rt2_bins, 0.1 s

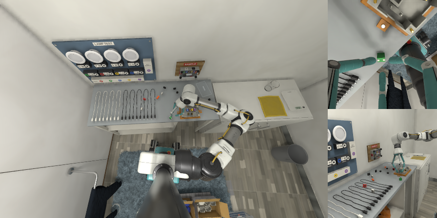R 418 -46 73, -29 26 -92, -94 -27 22, 32, tips 0 -22 199, 19 11 199, -19 11 200. Base. Camera 108 5 1041, 34 4 -94, 10 -99 0

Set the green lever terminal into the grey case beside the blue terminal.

0 127 129 127 128 128 128 208 128 128 128 128 128 128 128 128 128 128 128 128
